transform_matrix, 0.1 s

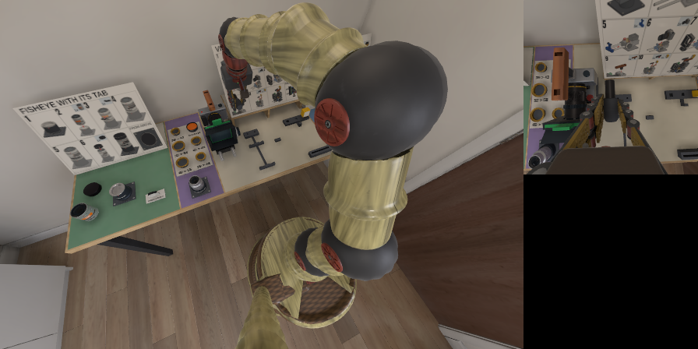R 638 61 235, 34 0 -94, 5 -100 1, 26. Base. Camera 38 170 713, 46 -16 -87, -33 -94 0
matrix: 0.938 0.046 0.345 0.638 0.048 -0.999 0.002 0.061 0.344 0.015 -0.939 0.235; gripper: 0.026
base: 0.000 0.000 0.000

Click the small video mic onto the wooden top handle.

matrix: 0.938 0.048 0.344 0.637 0.048 -0.999 0.009 0.107 0.344 0.008 -0.939 0.258; gripper: 0.000
